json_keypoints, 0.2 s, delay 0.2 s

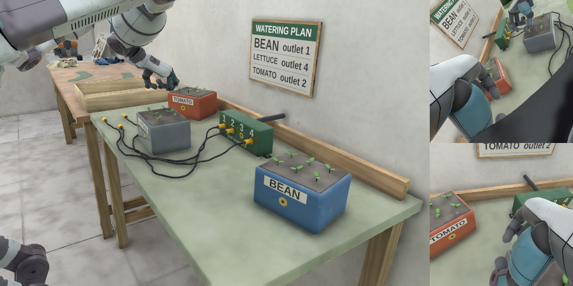R 669 228 999, 15 40 -90, 83 -55 -10, 16, tips 24 33 133, 25 84 135, 9 54 93. L 640 622 1106, 0 1 -100, -49 87 0, 16, tips 25 -33 133, 25 -84 135, 8 -54 93. Base. Camera 226 -945 1306, 47 79 -40, 86 -51 0
{"right": {"points": [650.6, 179.6, 1106.9, 654.0, 237.6, 1000.4, 684.3, 217.6, 996.7], "thumb": [24.2, 32.5, 133.3], "index": [25.4, 84.4, 135.0], "middle": [8.7, 54.4, 92.8]}, "left": {"points": [639.7, 621.0, 1226.2, 631.3, 637.2, 1106.3, 648.9, 606.0, 1106.2], "thumb": [24.5, -32.9, 133.1], "index": [25.5, -83.9, 135.1], "middle": [8.3, -54.3, 93.2]}, "base": [0.0, 0.0, 0.000]}

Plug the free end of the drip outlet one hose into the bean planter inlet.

{"right": {"points": [619.2, 269.8, 1109.3, 610.3, 326.7, 1002.4, 645.4, 316.0, 1000.1], "thumb": [24.4, 32.1, 132.5], "index": [24.8, 84.2, 134.9], "middle": [8.8, 54.5, 92.9]}, "left": {"points": [639.8, 620.8, 1226.6, 631.4, 637.0, 1106.7, 649.2, 605.7, 1106.6], "thumb": [24.8, -32.7, 133.2], "index": [25.7, -84.4, 135.0], "middle": [8.2, -54.3, 93.4]}, "base": [0.2, 0.0, 0.000]}
